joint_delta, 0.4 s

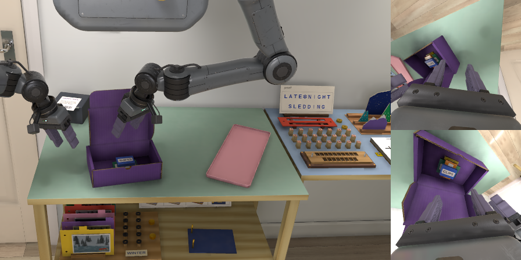R joints 6 35 -91 120 29 -65 22, 167 -8 173, 28 29 -91, -66 75 3, 70. L joints -36 36 -17 119 -43 -44 43, 167 169 134, 10 -35 -93, 57 79 -24, 50. Torso joints 732. Base. Camera -1019 105 870, 83 -23 -50, -22 -97 8

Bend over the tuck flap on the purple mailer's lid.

R556538445563492544397500 L635515465440306542524500 B500500500
